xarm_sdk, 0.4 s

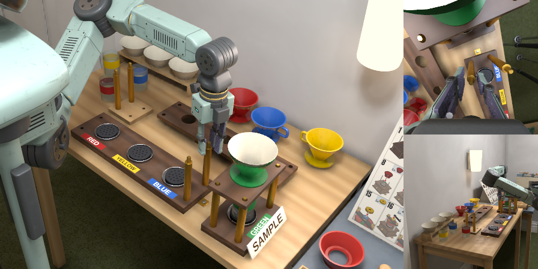R 542 -230 156, 0 0 -100, -95 32 0, 26. Base. Camera -180 -765 906, 62 48 -62, 65 -76 6
arm.set_servo_cartesian([542.1, -230.2, 155.8, -179.9, 0.0, -108.4])
arm.set_gripper_position(186)
base.move(0.0, 0.0, 0.0)

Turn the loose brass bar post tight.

arm.set_servo_cartesian([542.1, -230.3, 155.6, -179.8, 0.0, -108.5])
arm.set_gripper_position(2)
base.move(0.1, 0.0, 0.0)
